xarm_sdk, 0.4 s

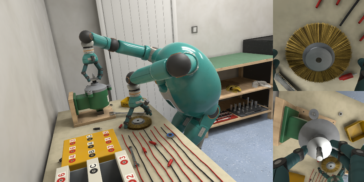R 568 6 1041, 0 -1 -100, -93 -37 0, 46, tips 0 -31 145, 12 33 146, -12 33 146. L 391 231 817, 0 0 -100, 87 50 0, 126, tips 0 93 133, 12 -92 135, -12 -92 135. Base. Camera 631 1170 1282, -25 -92 -29, -95 29 -12
right.set_servo_cartesian([567.8, 5.5, 1041.0, 179.9, -0.3, -68.2])
right.set_gripper_position(312)
right.move_thumb(0.0, -30.5, 145.0)
right.move_index(11.5, 32.8, 146.2)
right.move_middle(-11.5, 32.8, 146.2)
left.set_servo_cartesian([390.7, 231.3, 816.5, 179.8, 0.2, 120.0])
left.set_gripper_position(850)
left.move_thumb(0.0, 93.1, 133.5)
left.move_index(11.5, -92.1, 134.6)
left.move_middle(-11.5, -91.6, 134.7)
base.move(0.0, 0.0, 0.0)

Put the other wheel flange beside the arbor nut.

right.set_servo_cartesian([567.7, 5.5, 1043.6, 179.9, -0.3, -68.2])
right.set_gripper_position(211)
right.move_thumb(0.0, -15.3, 140.6)
right.move_index(11.5, 19.2, 144.3)
right.move_middle(-11.5, 19.6, 143.7)
left.set_servo_cartesian([390.8, 231.3, 816.6, 179.8, 0.2, 120.0])
left.move_thumb(0.0, 93.7, 133.1)
left.move_index(11.5, -93.0, 134.9)
left.move_middle(-11.5, -91.3, 135.2)
